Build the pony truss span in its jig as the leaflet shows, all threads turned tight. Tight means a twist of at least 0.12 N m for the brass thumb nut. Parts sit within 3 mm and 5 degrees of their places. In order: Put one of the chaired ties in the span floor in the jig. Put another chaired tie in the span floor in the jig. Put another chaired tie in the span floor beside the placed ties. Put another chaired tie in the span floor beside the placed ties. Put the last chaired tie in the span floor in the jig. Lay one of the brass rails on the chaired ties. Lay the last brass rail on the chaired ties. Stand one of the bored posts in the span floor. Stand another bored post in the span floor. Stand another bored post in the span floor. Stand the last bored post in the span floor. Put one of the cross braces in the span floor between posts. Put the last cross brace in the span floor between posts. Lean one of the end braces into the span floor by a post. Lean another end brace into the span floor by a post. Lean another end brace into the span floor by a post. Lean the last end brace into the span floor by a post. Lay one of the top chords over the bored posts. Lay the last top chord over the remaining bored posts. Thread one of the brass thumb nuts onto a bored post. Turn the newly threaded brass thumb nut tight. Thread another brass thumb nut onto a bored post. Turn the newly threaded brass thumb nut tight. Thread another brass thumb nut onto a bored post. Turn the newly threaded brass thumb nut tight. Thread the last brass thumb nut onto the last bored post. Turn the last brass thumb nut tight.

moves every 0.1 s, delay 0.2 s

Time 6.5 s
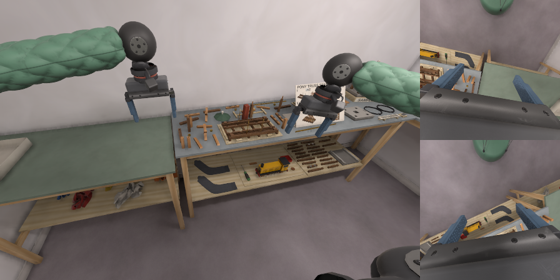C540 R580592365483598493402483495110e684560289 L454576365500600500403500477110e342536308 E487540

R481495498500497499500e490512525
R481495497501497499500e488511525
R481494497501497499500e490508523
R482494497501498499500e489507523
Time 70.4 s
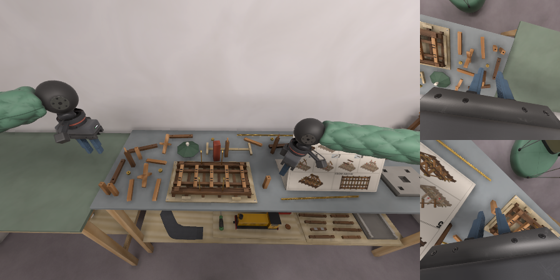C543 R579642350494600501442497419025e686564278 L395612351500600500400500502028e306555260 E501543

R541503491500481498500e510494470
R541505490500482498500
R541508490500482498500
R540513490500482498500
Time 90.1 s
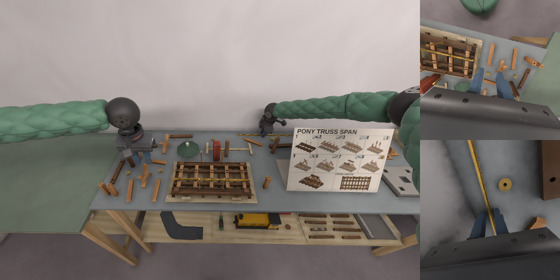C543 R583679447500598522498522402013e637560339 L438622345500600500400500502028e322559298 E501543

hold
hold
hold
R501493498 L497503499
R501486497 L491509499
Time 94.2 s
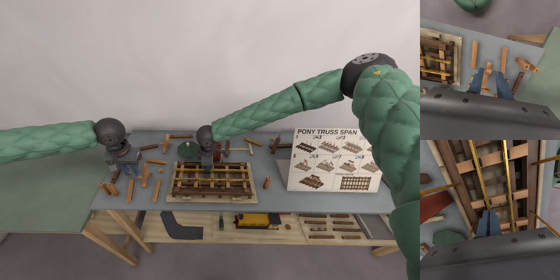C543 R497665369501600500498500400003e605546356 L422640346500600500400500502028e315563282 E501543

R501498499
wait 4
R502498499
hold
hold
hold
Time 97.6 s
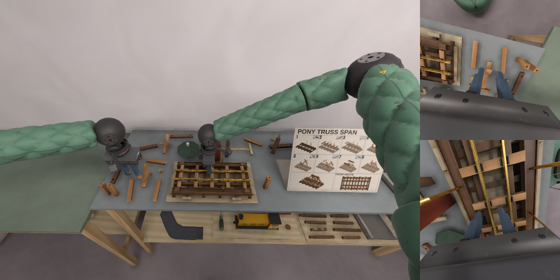C543 R501660368501600501498501400036e610542354 L422640346500600500400500502028e315563282 E501543

R549473488499499500500e545484476
R552478488e546488473
R554481488e546490470
R554485487500500500500e547494467
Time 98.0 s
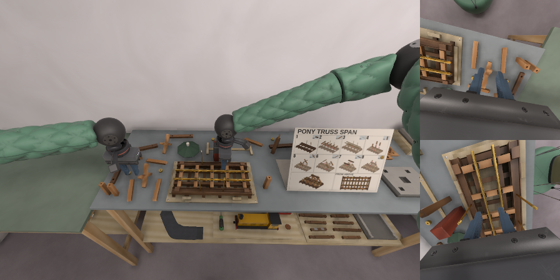C543 R520647364500600500499500400036e630533343 L422640346500600500400500502028e315563283 E501543

R555487487e546495464
R555491487e543498463
R556495487e548512458
R555500487e548525456
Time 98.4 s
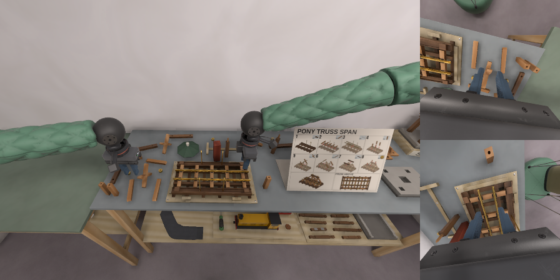C543 R542642360500600500499500400036e650530327 L421640346500600500400500502028e314563282 E501543

R552509488e540524460
R542518490500499500500e530528468
R528523493e519530480
R513521497e507524494
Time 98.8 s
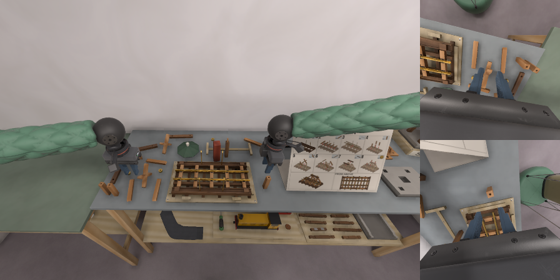C543 R562646356500600500500500400036e668540309 L421640347500600500400500502028e314563283 E501543

R503513500e498512504
R499506499e495503507
Re495500506
hold
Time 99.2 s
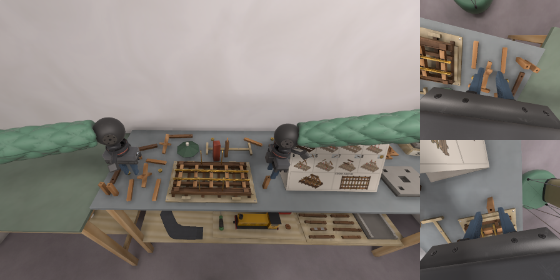C543 R566653355500600500500500400036e671546306 L421640347500600500400500502028e314563283 E501543

hold
R501499499
hold
hold
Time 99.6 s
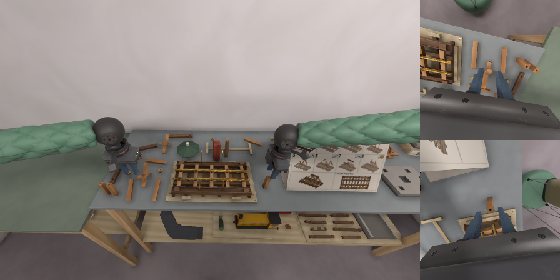C543 R566652355500600500500500400036e671545307 L421639346500600500400500502028e314563283 E501543

hold
R500499499
hold
R500499499
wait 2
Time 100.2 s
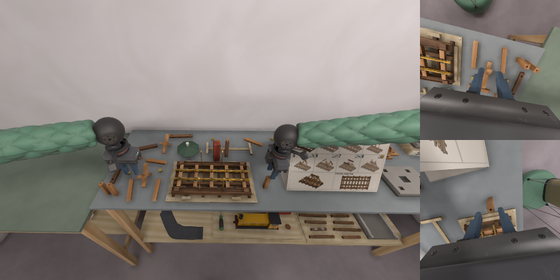C543 R565653355500600500500500400036e671545307 L421639346500600500400500502028e314563283 E501543

R499504499500498500500
R498510499500495500500
R498521499500495500500
R499529499500496500500
R500526498
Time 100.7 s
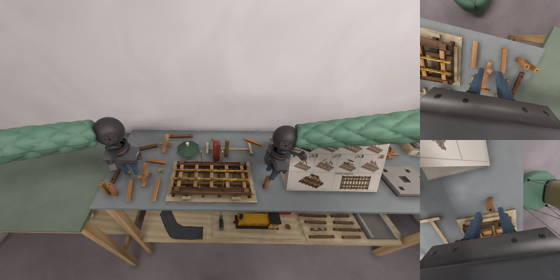C543 R565656355500600500504500400036e669547309 L421639347500600500400500502028e314563283 E501543

R500516498
R501506499
hold
hold
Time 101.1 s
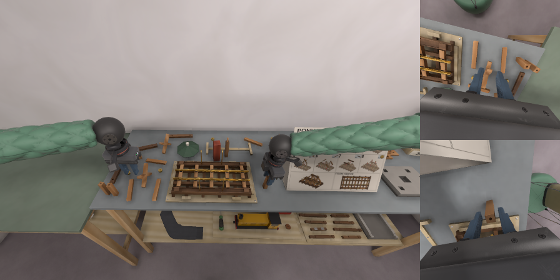C543 R564665355500600500507500400036e668552311 L421640346500600500400500502028e314563282 E501543

R500499499500500500464
R500499499
hold
hold
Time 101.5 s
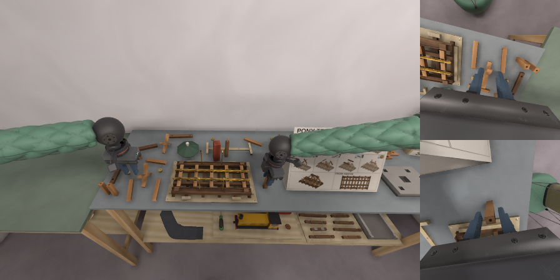C543 R564665355500600500507500400030e668552311 L421639346500600500400500502028e314563283 E501543

hold
hold
hold
R501493499 L499499499500503500508
R500486499 L497499499500506500500
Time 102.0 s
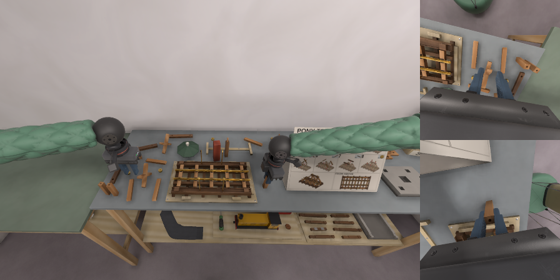C543 R564665355500600500507500400017e668552311 L421639346500600500400500502028e314563282 E501543

R494473497e497487503 L493499498500510500500
R487462496e493481507 L490498498500515500500
R476456494500501500500 L488497498500518500500
R467455493500502500500 L487497498500519500500
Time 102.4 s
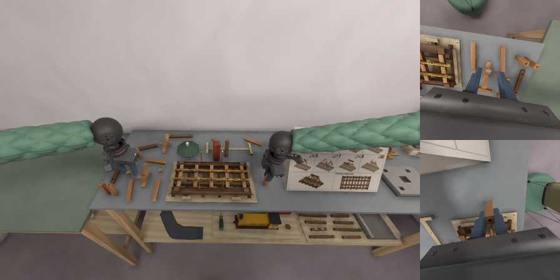C543 R562656354500600500507500400017e667547311 L418640346500600500401500516036e312563280 E501543

R461458492500502500500 L487498498500519500500
R459460491500502500500e472480528 L487497498500519500500
R457464490500502500500e469479530 L488497498500520500500
R456466490500502500500e466481531 L488497498500519500500
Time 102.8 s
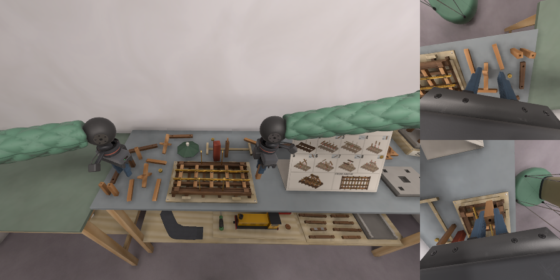C543 R546638351500600500504500400017e660539319 L413639346500600500410500543036e311562274 E501543

R454468490500502500500e463484532 L488498498501519500500
R453470489500502500500e460485532 L489498497501520500500
R455478489499502501500e461488529 L488498497500519501500
R458485491500502501500e460493528 L488498498500519501500
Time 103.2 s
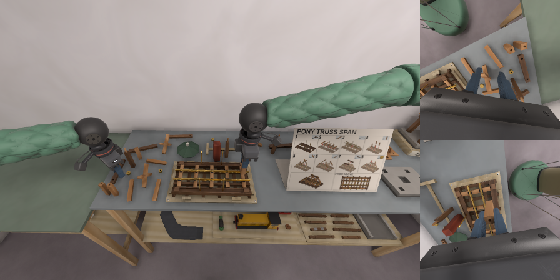C543 R527625347501600500501500400017e645530332 L407639345501600500426500567036e309561268 E501543

R471497494e471499521 L489499498500519500500
R486506496 L489500498500519500500
R497507497 L489500498500519500500
L489500498500520500500
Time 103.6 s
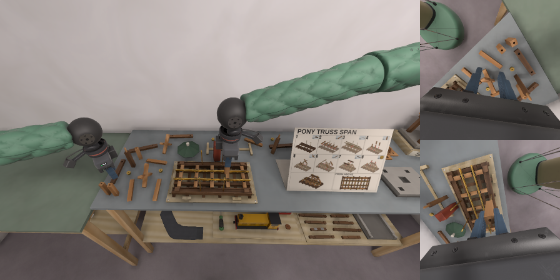C543 R515623345501600500499500400017e634528340 L403639345500600500447500585036e309560264 E501543

L488502497500520500500
L487504497501519501500
L487506498501519500500
R500499499 L488509499500519500500
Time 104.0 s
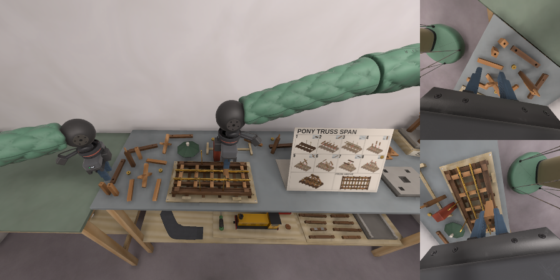C543 R514624345500600500499500400017e633529340 L397641344500600500474500597036e307560259 E501543

L489516498500517500500
L491521498500515501500
L495521498500509500500
L499516499
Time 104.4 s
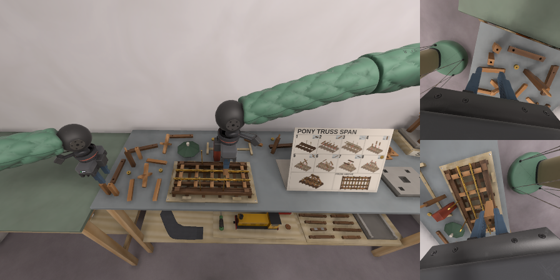C543 R514624345500600500499500400017e634529340 L392648344500600500499500600036e307560256 E501543

L501508499
L501503499
hold
hold
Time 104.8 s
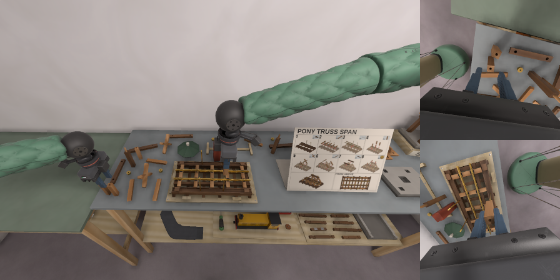C543 R514624345500600500499500400017e634529340 L391653344501600500502500600036e307561257 E501543

hold
hold
hold
R502499499
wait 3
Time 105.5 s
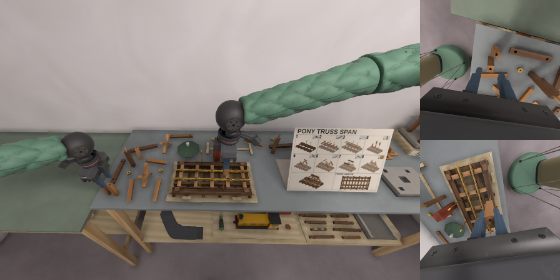C543 R514624345500600500499500400017e634529340 L391653344501600500501500600036e307561257 E501543

R500504497
R500509497
R500511497
R501509499
R501506499
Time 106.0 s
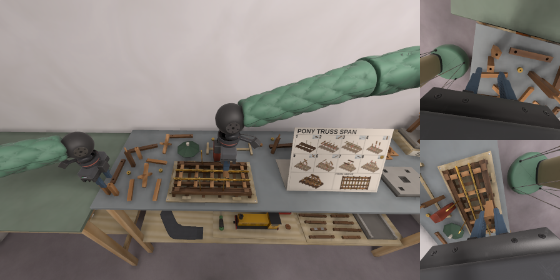C543 R514627344500600500499500400017e633531341 L391653344501600500501500600036e307561257 E501543

R501503499
R501501498
hold
R501500498
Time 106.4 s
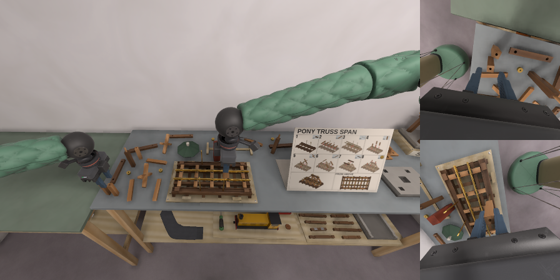C543 R514629344500600500499500400017e633532341 L391653344501600500501500600036e307561257 E501543

hold
hold
hold
R501499500
hold
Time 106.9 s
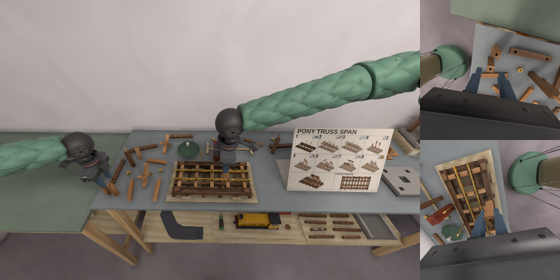C543 R514630344500600500499500400017e633533341 L391653344501600500501500600036e307561257 E501543

R501500499
R501501499
R501501499
R500501499
